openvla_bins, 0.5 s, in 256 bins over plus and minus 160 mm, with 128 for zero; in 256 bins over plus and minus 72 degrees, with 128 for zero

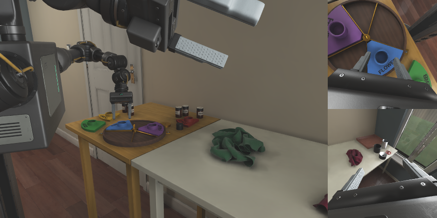R 78 -82 273, 92 39 -6, 1 -16 -99, 110. L -207 37 1131, 6 97 -24, -100 4 -7, 65. Camera 1237, -2 -96 -28

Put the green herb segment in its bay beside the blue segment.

128 128 128 128 128 128 255 125 61 126 128 128 128 152
